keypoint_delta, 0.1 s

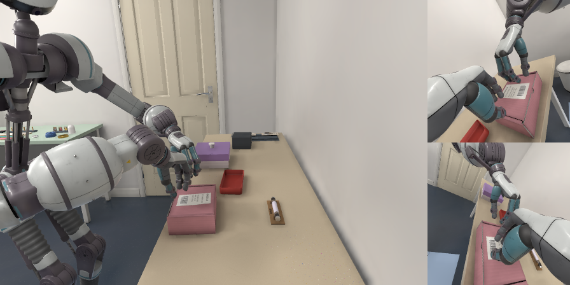R -140 396 818, 8 99 15, 44 -17 88, 23, tips 24 35 154, 30 78 154, 6 78 154. L -111 392 935, 23 93 -29, -58 37 72, 24, tips 21 -34 154, 34 -79 154, 9 -79 154. Base. Camera 1295, -2 29 96, 100 6 0

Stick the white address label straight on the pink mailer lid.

R482478475493503485507497514t497492499i500511500m500511500 L480474518490506511509494488t500508499i500489500m500489500 B500500500
